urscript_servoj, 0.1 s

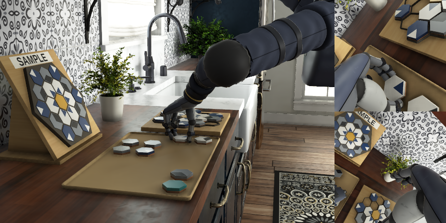R joints 127 14 -84 101 91 -96 87, 439 35 1329, 0 0 -100, 100 0 0, 96, tips 15 -12 123, 21 106 124, 4 106 125, -13 107 122, -28 104 102. L joints 69 49 -95 122 34 -59 63, 470 116 934, 0 0 -100, -91 41 0, 44, tips 15 -17 125, 24 -75 126, 6 -76 126, -10 -40 66, -21 -39 60. Torso joints 777. Camera 148 1341 1283, 28 -94 -21, -96 -28 0
servoj([2.2185, 0.2494, -1.4580, 1.7687, 1.5957, -1.6807, 1.5211]) # right
rq_move(0) # right
set_thumb([0.015, -0.012, 0.123]) # right
set_index([0.021, 0.106, 0.124]) # right
set_middle([0.004, 0.106, 0.125]) # right
set_ring([-0.013, 0.107, 0.122]) # right
set_little([-0.028, 0.104, 0.102]) # right
servoj([1.1967, 0.8574, -1.6529, 2.1207, 0.5911, -1.0294, 1.1002]) # left
rq_move(138) # left
set_thumb([0.015, -0.017, 0.125]) # left
set_index([0.024, -0.075, 0.126]) # left
set_middle([0.006, -0.076, 0.126]) # left
set_ring([-0.010, -0.040, 0.066]) # left
set_little([-0.021, -0.039, 0.060]) # left
set_torso([0.777])

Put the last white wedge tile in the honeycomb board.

servoj([1.1975, 0.8563, -1.6521, 2.1215, 0.5918, -1.0314, 1.1005]) # left
rq_move(180) # left
set_thumb([0.015, -0.018, 0.124]) # left
set_index([0.024, -0.071, 0.126]) # left
set_middle([0.006, -0.072, 0.125]) # left
set_little([-0.021, -0.039, 0.059]) # left
